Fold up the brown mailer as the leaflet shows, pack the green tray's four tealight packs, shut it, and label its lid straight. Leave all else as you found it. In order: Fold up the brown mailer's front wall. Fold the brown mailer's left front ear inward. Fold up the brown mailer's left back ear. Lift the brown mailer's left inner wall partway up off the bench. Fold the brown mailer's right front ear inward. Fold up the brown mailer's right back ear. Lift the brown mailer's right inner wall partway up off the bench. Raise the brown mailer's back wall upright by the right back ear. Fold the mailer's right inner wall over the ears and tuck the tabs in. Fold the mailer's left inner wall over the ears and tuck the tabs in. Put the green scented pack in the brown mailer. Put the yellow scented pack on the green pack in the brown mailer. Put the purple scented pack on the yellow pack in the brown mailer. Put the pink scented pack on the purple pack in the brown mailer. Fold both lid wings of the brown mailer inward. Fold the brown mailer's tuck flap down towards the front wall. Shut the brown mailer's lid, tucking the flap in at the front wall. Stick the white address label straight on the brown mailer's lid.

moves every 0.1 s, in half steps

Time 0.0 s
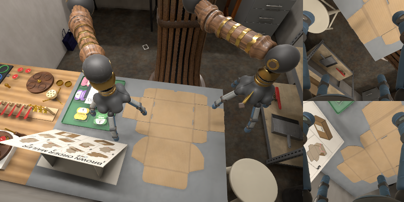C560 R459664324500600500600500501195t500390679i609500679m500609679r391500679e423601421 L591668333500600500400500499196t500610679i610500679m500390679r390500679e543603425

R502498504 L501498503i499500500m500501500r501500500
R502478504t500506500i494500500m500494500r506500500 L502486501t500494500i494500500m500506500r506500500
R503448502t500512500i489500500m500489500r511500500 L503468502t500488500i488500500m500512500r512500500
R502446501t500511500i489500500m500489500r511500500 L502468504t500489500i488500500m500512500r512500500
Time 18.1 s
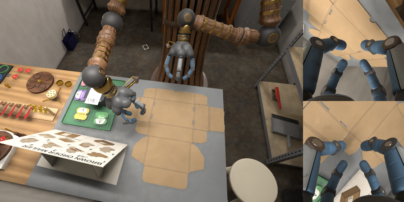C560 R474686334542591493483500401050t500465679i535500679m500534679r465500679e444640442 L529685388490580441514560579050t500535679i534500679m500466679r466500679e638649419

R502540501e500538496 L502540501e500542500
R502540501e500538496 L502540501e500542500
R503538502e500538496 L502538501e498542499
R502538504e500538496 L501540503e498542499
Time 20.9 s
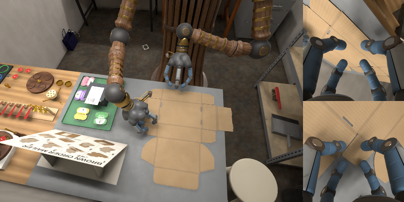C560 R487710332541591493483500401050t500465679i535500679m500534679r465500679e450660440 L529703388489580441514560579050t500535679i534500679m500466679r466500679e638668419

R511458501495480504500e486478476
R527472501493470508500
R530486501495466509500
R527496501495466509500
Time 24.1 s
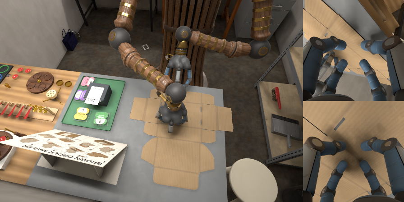C560 R519715334500600500599500485050t500465679i535500679m500534679r465500679e455644417 L529708387491580440513560579050t500535679i534500679m500466679r466500679e638668420

R503542502499498502500 L499538493500498500500
R501530503 L497524489
Rr500500501 L497508480
R499530502m500501501 L496502475
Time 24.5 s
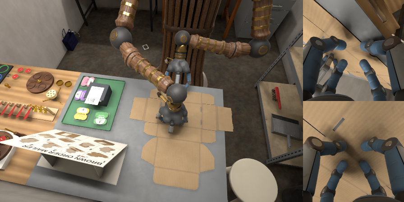C560 R519715334499600500599501485049t500465679i535500678m500534678r465500678e457644417 L529712385491580440512560579048t500533678i534500679m500466679r466500679e638669421

L498502476
L497502480t500502501
L498502483495498502500t500501501
Ri500500501m500501502 L500496491480498503500
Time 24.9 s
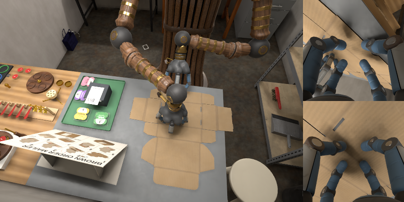C560 R519715334499600500599501485049t500465679i535500678m500534678r465500678e457644416 L529711384491580440512561579052t500537679i534500679m500466679r466500679e637669420

L500488496468500505500
Ri500500502 L500474488469500506500t500497500
Rm500502502 L497460480476498505500
L497450473485498503500t500490498e496488482
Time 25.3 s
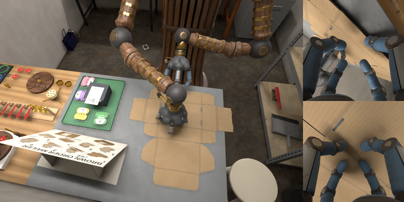C560 R519715333500600499599500485049t500466679i534500678m500534678r465500679e457644416 L528704383489569428511573568061t500546682i534500679m500466679r466500679e638668419

L502448471t500486496e500486479
Rt500499501m501503502r500500501 L522470489t500483495
Ri503500502m502503502 L547498515t500483495
L568524534497500501500t500498499
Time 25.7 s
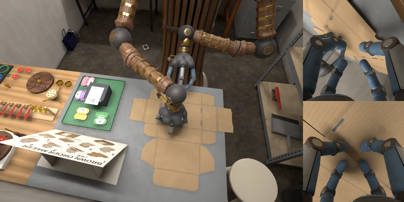C560 R519715333500600499599500485048t500466679i533500678m499534678r465500679e457644416 L535700383489567426510574566044t500529677i534500679m500466679r466500679e642665416

Rr501501501 L581540532503500499500t500504501
Ri504500502m503504502 L587544508
L586538486t500503501
Rt500498501r501501501 L554522487
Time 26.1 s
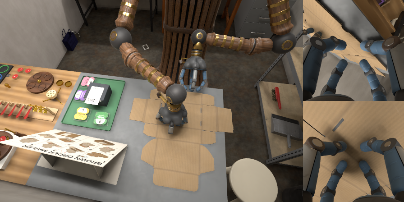C560 R519715333500600499599500485048t500466679i533500678m499534678r465500679e456644417 L553709384489567427510574567049t500534679i534500679m500466679r466500679e661656416

Ri505500502 L518508496t500501500
R501530510503500499500i505500503m504505503 Lt500501500
Rt500498502 L497498501
hold
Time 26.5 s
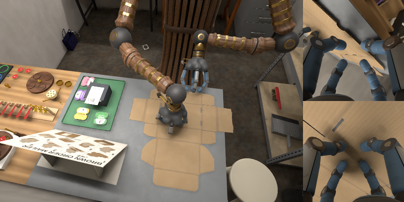C560 R519715333500600499599500485048t500466679i533500679m499534679r465500679e456644417 L554709384489568427510574567050t500535679i534500679m500466679r466500679e663655416

Rt500497502i506500503
L497500501
Rm504506502 L496500500
Ri507500502
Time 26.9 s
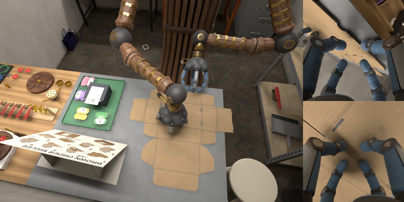C560 R519715333499600499599500485048t500466679i533500679m499534679r465500679e457644417 L553710384489568427510573567050t500535679i534500679m500466679r466500679e662655416

Rm505506502 L498498499
Rt500496501m505506502
Ri508500503
Rm505507503 L501504519
L503510555e494508506
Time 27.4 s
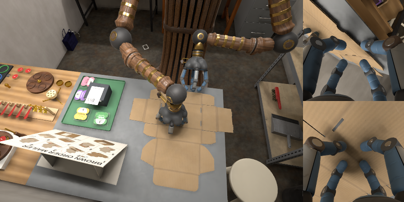C560 R519715333499600499599500484049t500466679i534500678m500534678r465500679e457644417 L553710387489568427510573567050t500535679i534500679m500466679r466500679e662656416

L487504559504500500500
L455490530511500497500
Ri509500504 L430480497514500496500
Rt500496502m503507503 L421474481515500497500
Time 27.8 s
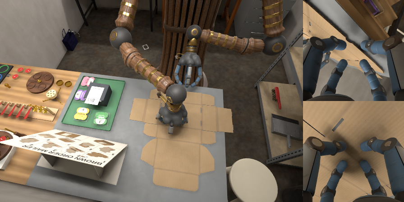C560 R519715333500600499599500485050t500465679i534500678m502535679r465500679e456644417 L543708392490574433511568573050t500535679i534500679m500466679r466500679e653662419

Rm503507503 L422472475514500499500
Rm502507503 L422470475514500499500
Ri510501504r500501500 L442478481510500499500
Rm501507503 L473490491
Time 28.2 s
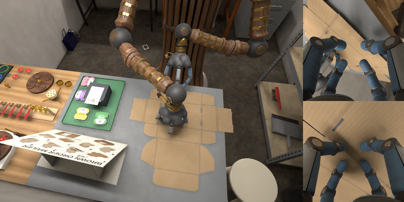C560 R519715333500600499599500485050t500466679i534500678m502535679r465500679e457644417 L529703387492580441512560579050t500535679i534500679m500466679r466500679e636670423

hold
L501498498499500502500
Ri511500504m501507503
Rt500495502m500507503
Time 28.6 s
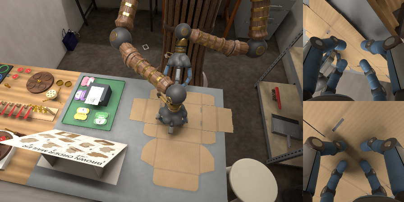C560 R519715333500600499599500485050t500466679i534500678m501535679r465500679e457644417 L529703387491580440512560579050t500535679i534500679m500466679r466500679e635670423

R501522507 L501510498
R501508503 L500526496
R500510500i511500504 L499538493
R500524500m499506503 L498542492
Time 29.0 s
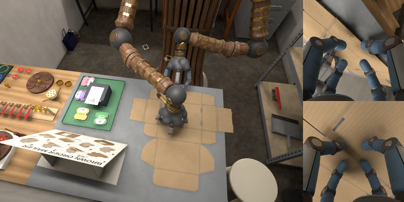C560 R519715332500600500599500485052t500464679i537500679m502536679r465501679e457644416 L529709386492580440512560579050t500535679i534500679m500466679r466500679e636670423

R501532503 L498532487
Rt500497501m497506503r500499500 L499514481e501494489
Ri508501503 L498504476
Rt500498501m496506502 L497502473
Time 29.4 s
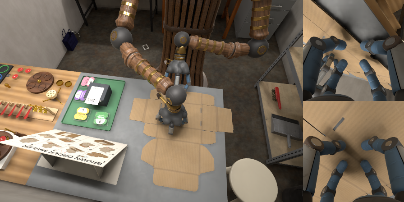C560 R519715332500600500599500485052t500464679i537500679m502535679r465500679e457643416 L528711383491580441512560579050t500535678i534500679m500466679r466500679e637669422

Ri507501503 L496502475
Rt500499501 Lt500499501
Ri507501503m495505503 L499502486487500502500
Rt500499501i507501503 L500494491472500505500t500497501
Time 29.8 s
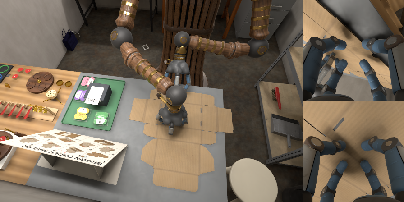C560 R519715332500600500599500486052t500464679i536500679m502535679r465500679e458643415 L528710382491578438512562577054t500539679i534500679m500466679r466500679e637669421

Ri506501503m495505503 L499484490467498506500t500496501
Rt500500501 L498470483472498505500t500493500
Rm494505502 L499456474480500503500t500490498
Rr499500500 L498450471486500501500t500487497
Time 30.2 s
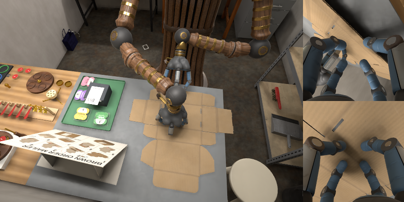C560 R519715332500600500599500486051t500465679i535500679m499536679r465500679e457643415 L528702380489568428511573568057t500541682i534500679m500466679r466500679e638668419

L511460481490498501500t500486496
L534486505495498502500t500488496
Ri508500503m498504502 L559512526497498501500t500490496
Rm498503503 L576536536500500500500t500498498
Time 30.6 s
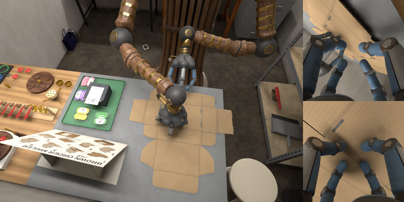C560 R519715332500600500599500486051t500466679i534501679m499536679r465500678e457643415 L536701382489567427510574566043t500528677i534500679m500466679r466500679e644666419

Ri508499503 L587546521503500499500t500505501e586460491
Rr500500501 L592544497t500507502e590450487
Rm499503503 L572532486
L534514492
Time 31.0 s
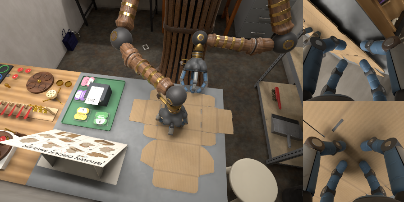C560 R519715332500600500599500485051t500465679i534500679m499535679r465500679e457644416 L553710382489567427510574567049t500534679i534500679m500466679r465500679e662656417

hold
hold
Rt500500501m500504502
hold
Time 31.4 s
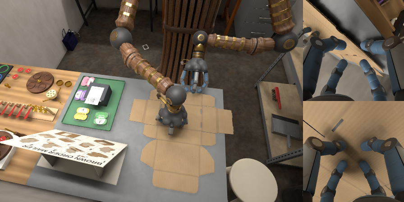C560 R519715332500600499599500485051t500465679i534500679m499535679r465500679e457644416 L553709382489568427510573567050t500534679i534500679m500466679r466500679e663656417

Ri509500503 L499500497
Rr500500499 L497502477
L494502458
Rm501503502 L493488455498502499500
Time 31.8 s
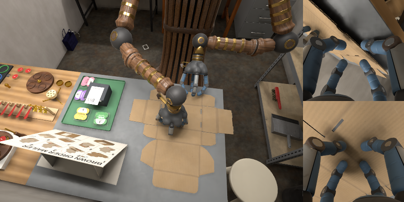C560 R519715332500600500599500485051t500465679i534500679m499535679r465500678e457644416 L552710376489568427510573567051t500536679i534500679m500466679r466500679e663656416

Rt500499500 L495466460496502500500
Rr500500501 L492448457
L491440447497500501500
Rm502503502 L488450431t500494498e492484473
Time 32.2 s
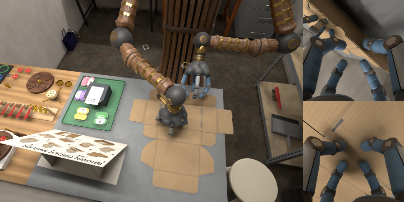C560 R519715332500600500599500485051t500465679i535500679m499535679r465500679e457644416 L551699366489567426511574566055t500540681i534500679m500466679r466500679e662653413

L486470419502500501500t500493497e489482471
Rt500500501 L486496411513500498500t500492497e484486472
L486518414523500497500t500492497e477488471
L489540427530500496500t500492497e475492472
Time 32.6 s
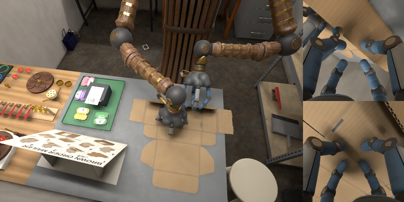C560 R519715332500600499599500485051t500465679i535500679m499535679r465501679e457643416 L548700349491576436512565575049t500534678i534500679m500466679r466500679e658650406

Rt500500501m503503503 L493550448527500497500e477496480
L500510488502500501500t500497500e498500499
L503470523475498504500t500503503e519504515
Rt500501500m505503502 L508464555465498505500t500502503e525510528
